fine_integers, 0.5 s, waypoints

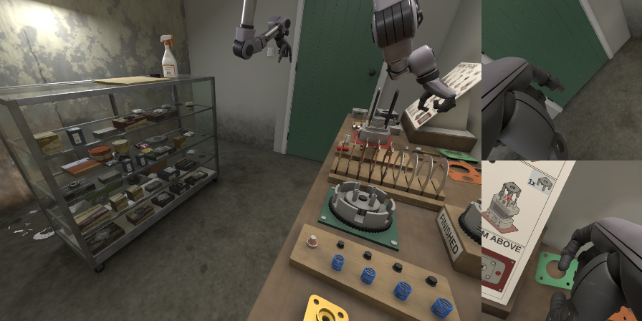R 301 -508 948, 15 3 -99, 16 -99 -1, 14, tips 16 26 109, 23 67 110, 5 43 74, -11 40 66, -27 37 60. L 430 315 1120, 0 0 -100, -100 0 0, 71, tips 15 12 123, 26 -104 124, 5 -44 75, -11 -40 66, -27 -38 60. Base. Camera -809 -550 1143, 62 64 -46, 72 -70 1
30112,-50767,94842,-30999,-2478,-2440,1410,1557,2600,10855,2269,6691,10992,500,4328,7425,-1131,4021,6642,-2696,3723,5976,43037,31489,112037,-22192,22194,24,7137,1502,1227,12299,2582,-10439,12446,500,-4382,7451,-1126,-3973,6643,-2704,-3761,5950,0,0,0

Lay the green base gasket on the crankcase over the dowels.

25534,-58714,90936,-31446,-3238,368,2423,1552,1857,10833,2346,7348,10993,500,4347,7478,-1150,4019,6652,-2722,3711,5976,43033,31473,112032,-22192,22193,25,7155,1500,1194,12310,2592,-10442,12444,500,-4381,7440,-1110,-3974,6633,-2695,-3763,5942,11,-17,0
